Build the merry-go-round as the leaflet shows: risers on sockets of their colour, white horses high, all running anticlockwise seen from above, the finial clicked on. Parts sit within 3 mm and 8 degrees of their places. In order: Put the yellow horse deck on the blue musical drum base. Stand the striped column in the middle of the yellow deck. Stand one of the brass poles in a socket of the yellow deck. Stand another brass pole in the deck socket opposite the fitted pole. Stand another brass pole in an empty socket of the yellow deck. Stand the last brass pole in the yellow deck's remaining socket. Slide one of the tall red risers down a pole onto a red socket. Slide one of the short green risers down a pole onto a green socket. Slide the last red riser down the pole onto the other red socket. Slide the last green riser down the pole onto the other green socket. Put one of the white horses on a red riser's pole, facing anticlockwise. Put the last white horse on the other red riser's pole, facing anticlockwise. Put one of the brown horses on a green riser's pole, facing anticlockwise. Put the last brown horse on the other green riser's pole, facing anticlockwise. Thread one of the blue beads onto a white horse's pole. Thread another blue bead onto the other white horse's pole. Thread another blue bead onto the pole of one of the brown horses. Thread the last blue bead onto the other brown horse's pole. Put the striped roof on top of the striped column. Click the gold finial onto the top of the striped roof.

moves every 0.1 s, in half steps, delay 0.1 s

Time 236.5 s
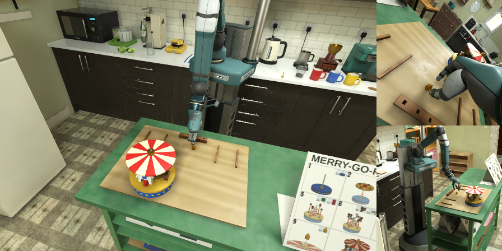C537 R512645414500600500474500403016t515525625i516569626m506543574e519505454

R501546498
R498534499
R500516500
hold
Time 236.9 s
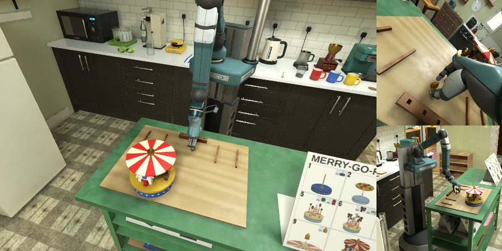C537 R512653414500600500474500403016t515525624i516569626m506543574e517512449

hold
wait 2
Rt500505500i500494500
hold
Rt500505500i500493500
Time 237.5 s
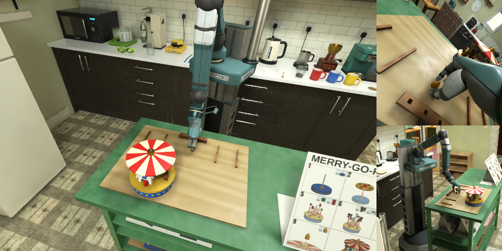C537 R512653414500600500474500403015t515525624i516568626m506543574e517513449

Rt500505500i500493500
Rt500504500i500493500
Rt500505500i500497500
Rt500504499i501494498
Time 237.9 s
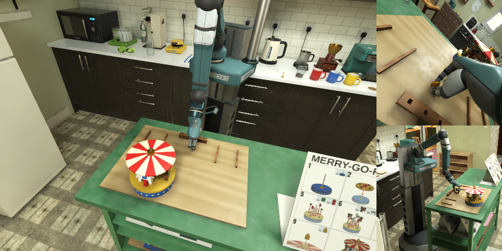C537 R512653414500600500474500403006t515531625i515560626m506543574e517513449

Rt501509497i502489496m500500498
Rt501513495i503485494m500500497
Rm500500497
R498492499t501515495i502486495m500500497
